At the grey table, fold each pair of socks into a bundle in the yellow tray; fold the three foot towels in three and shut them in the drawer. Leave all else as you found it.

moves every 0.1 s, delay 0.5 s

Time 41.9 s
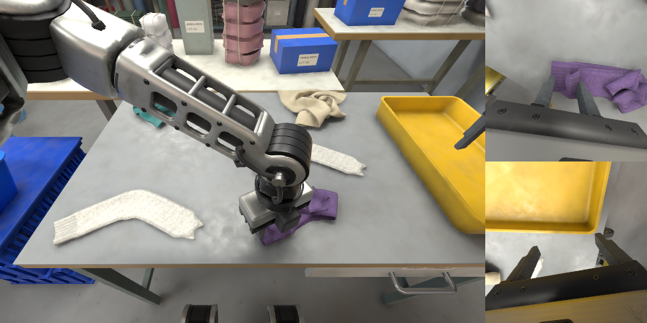C548 R609572310500600500526500403099e629528242 L514602295502600501589498545038e449515307 E500549

L500502500
L500501500500500500492
L502501501
L503500502500500500492
L504500502
L504500502500500500490
L504500502500500500490
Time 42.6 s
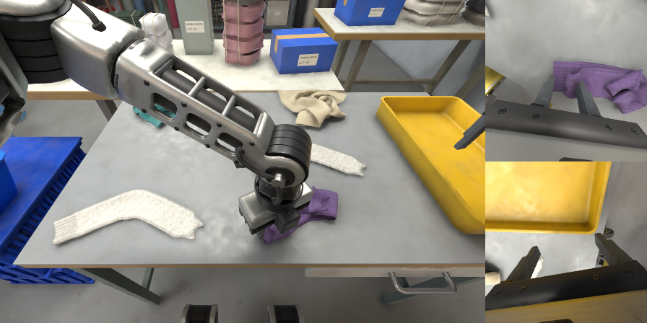C548 R609572310500600500526500404099e629528242 L513602295502600501589498545031e449515307 E500549

L504501502500500500494
L504501502
L503501502
L502501501
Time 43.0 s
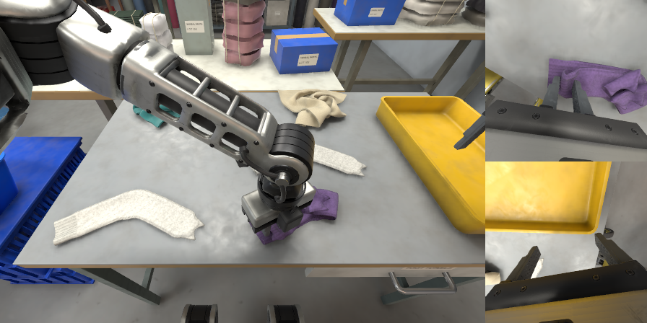C548 R609572310500600500526500404099e629528242 L515602296502600501589498545013e450516307 E500549

L502501501
hold
L500501500
hold
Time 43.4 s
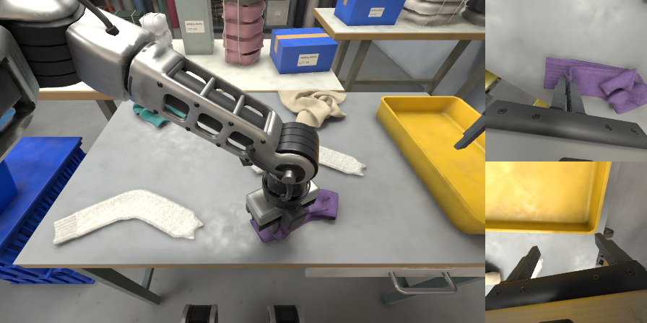C548 R609572310500600500527500404099e629528242 L517603297502600501589498545005e451516307 E500549

L500501500
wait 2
L501496500
L502492501500500501500
L504489503499501503500
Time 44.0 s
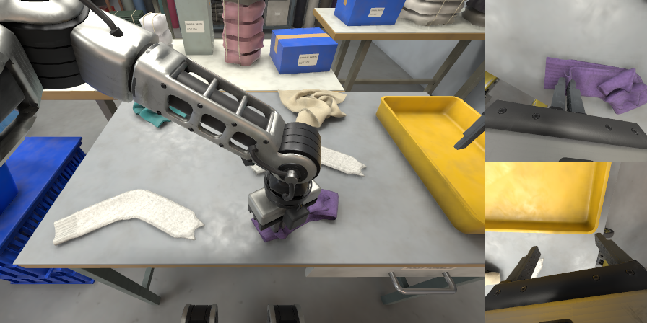C548 R609572310500600500526500404099e629528242 L517603297502600501589498545005e452517307 E500549

L506487504497502505500
L508487505497503506500
L510489505498504505500
L511490505498504505500
L511491506498503505500
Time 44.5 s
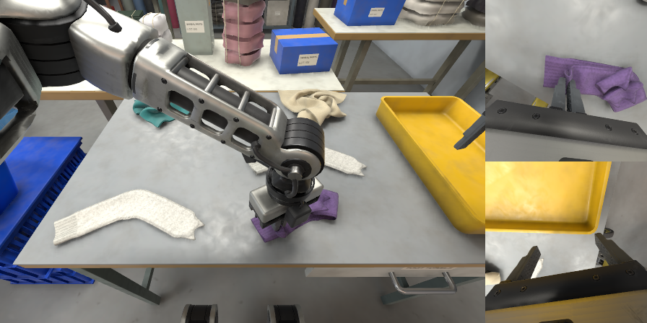C548 R609572310500600500526500404099e629528242 L518601297501600501589499545005e452516307 E500549

L509493505498503504500
L506495503499502503500
hold
L501499501
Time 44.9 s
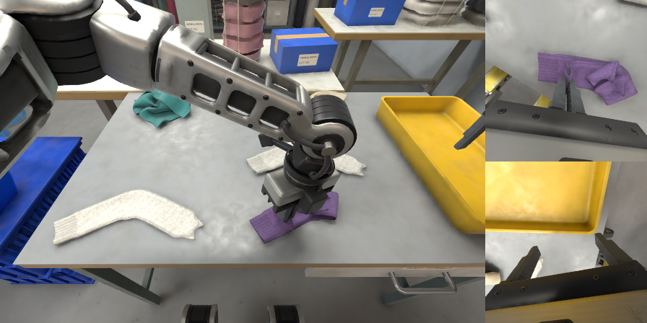C548 R609572310500600500526500404099e629528242 L521595300493600497591508540005e457515306 E500549

L500500501500500500500
hold
L501500500
L503500502499501502500
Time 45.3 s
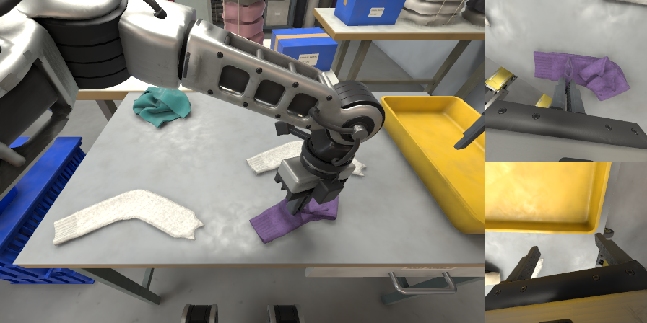C548 R609572310500600500526500404099e629528242 L525592301487599495592514537005e463515305 E500549

L506501504498503504500
L509501505498504506500
L510501506498504506500
L511502506498505507500
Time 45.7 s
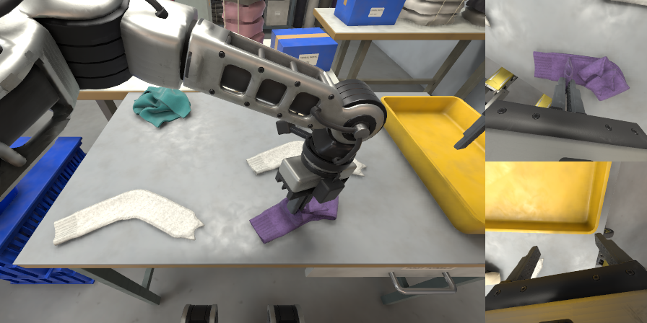C548 R609572310500600500527500404099e629528242 L525592301487599495592514537005e464515305 E500549

L511502506498506507500e525513491
L511502504498506506500e517540496
L506503503499503504500e506556498
Re500499500 L501503503500500502500e501541498
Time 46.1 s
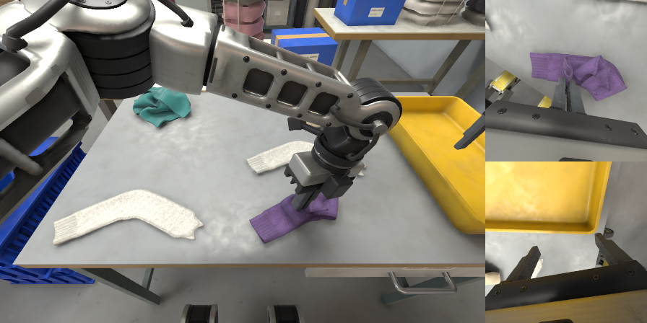C548 R609572310500600500526500404099e629528242 L528592303480598493592521532005e469517304 E500549

Le500516499
hold
hold
hold
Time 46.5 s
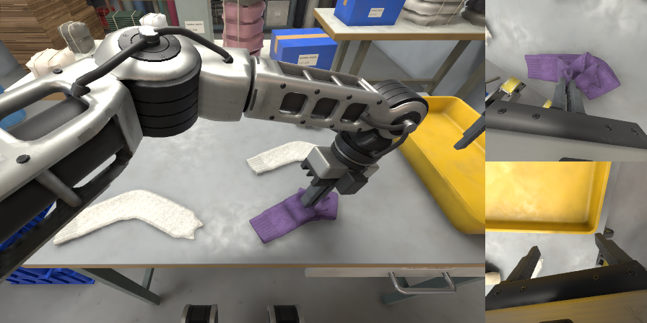C548 R609572310500600500526500404099e629528242 L533594305470595491592532524005e478534300 E500549

hold
L499501500500499500508
hold
hold
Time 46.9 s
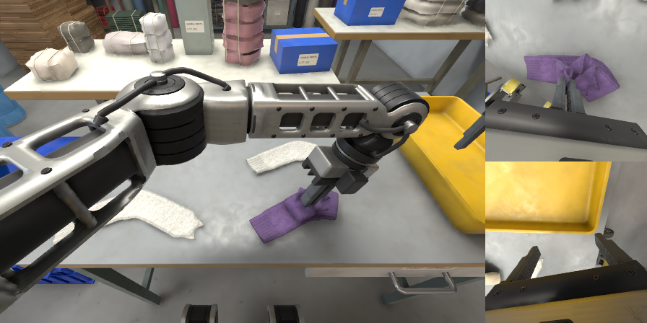C548 R609572310500600500526500404099e629528242 L533594306469595492592532524005e478537300 E500549

hold
hold
hold
L502502502501501497500
L505504503502501493503
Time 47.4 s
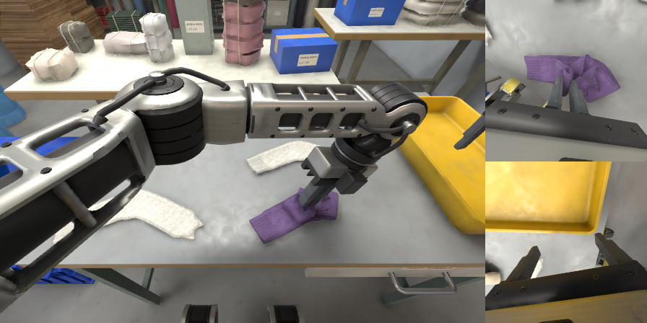C548 R609572310500600500526500404099e629528242 L532594306469595492591532525013e478537300 E500549

L507504503503501489500
L509504504503501487500
L512504504503502486500
L515501504503502487506
L512495503502502490500
L507491502502502494500e493500502
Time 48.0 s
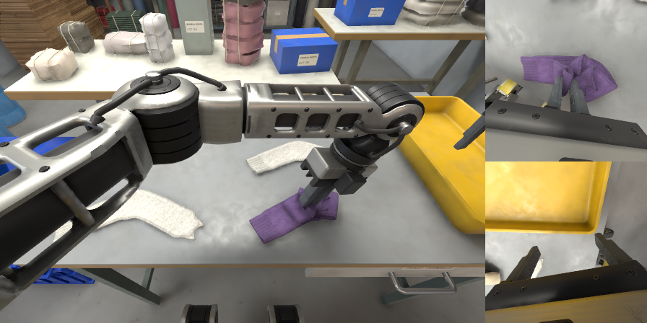C548 R609572310500600500527500404099e629528242 L534595307476597494594525525016e474538302 E500549

L503487501501501497500e498499501
L501484500e498494501
L500486500
L500490500500500500503
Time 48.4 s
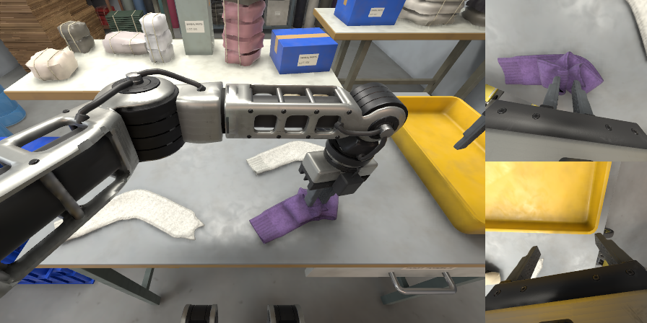C548 R609572310500600500527500404099e629528242 L539596308493600498597507523022e470539303 E500549

L500495500
hold
hold
hold
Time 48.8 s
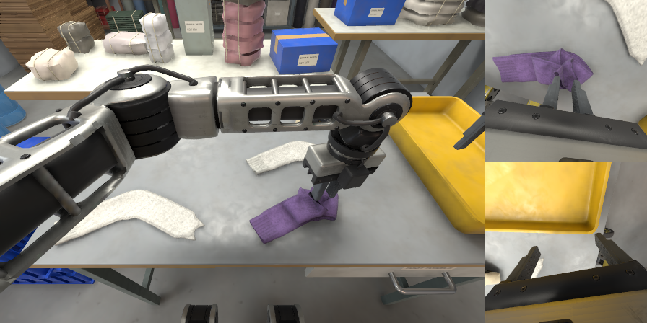C548 R609572310500600500526500404099e629528242 L541590309500600500598500521022e469537304 E500549

hold
R493501499500496500497 L491498499500499500500
R486501499500491500493 L481496499500498500503
R480502498500488500500 L473493499500498500500
